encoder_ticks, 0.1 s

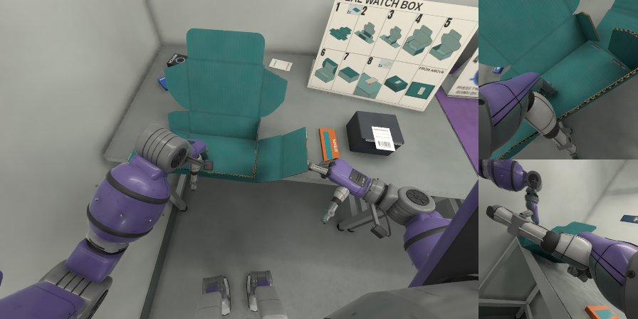R joints -17 36 9 102 127 -48 -103, 319 -232 878, 45 51 -74, 48 56 68, 40, tips 123 19 41, 29 108 122, 5 40 64, -10 37 59. L joints 22 19 -31 120 11 -92 24, 370 82 879, -18 5 -98, -95 23 19, 96, tips 15 11 123, 21 -106 124, 4 -106 126, -13 -107 121. Torso joints 510. Base. Head -6 60. Camera 102 -7 1388, 50 -5 -87, -10 -99 0
1855,2453,2154,3205,3497,1499,876,40,123,19,41,29,108,122,5,40,64,-10,37,59,2301,2260,1696,3413,2170,1001,2318,96,15,11,123,21,-106,124,4,-106,126,-13,-107,121,510,0,0,2048,1982,2732

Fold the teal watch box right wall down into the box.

1876,2486,2139,3217,3488,1495,914,41,123,19,42,29,111,121,5,40,64,-10,37,59,2304,2257,1696,3401,2178,997,2315,96,15,12,123,21,-105,125,4,-110,126,-12,-107,122,510,0,0,2048,1982,2732
